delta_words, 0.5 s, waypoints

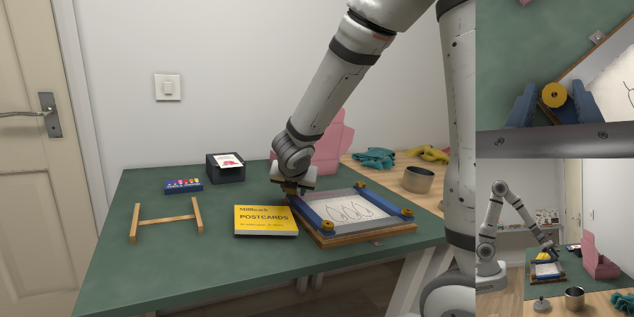R 173 321 614, 24 75 61, 94 -1 -35, 40. Camera 376, 1 35 94, 100 -4 0

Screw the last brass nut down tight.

R right 2 down 1 away 1 tipnear 30 tipleft 11
